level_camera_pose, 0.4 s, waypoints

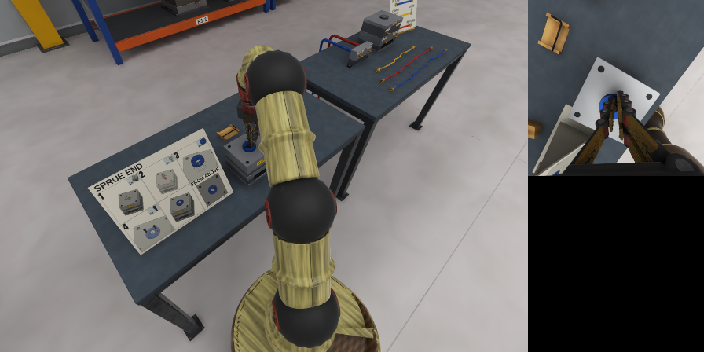R -48 743 774, 0 100 1, 96 0 -27, 4. Camera 910, 0 79 62, 100 0 0
R488686443500600501596500473004

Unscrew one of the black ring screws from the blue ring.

R488686443500600501595500469017
